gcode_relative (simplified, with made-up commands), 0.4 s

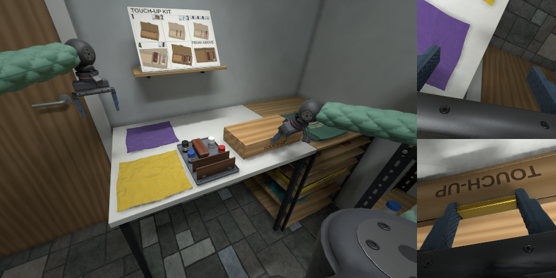R 501 -741 82, 49 -8 -87, 16 99 0, 70. L 905 -66 247, 0 0 -100, 0 100 0, 110. Base. Head -35 32. Camera 133 -58 519, 69 -48 -54, -57 -82 0

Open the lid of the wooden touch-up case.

T1 G91 G1 X1.8 Y-0.2 Z17.7 A0.8 B4.1 C-0.1 S64.9
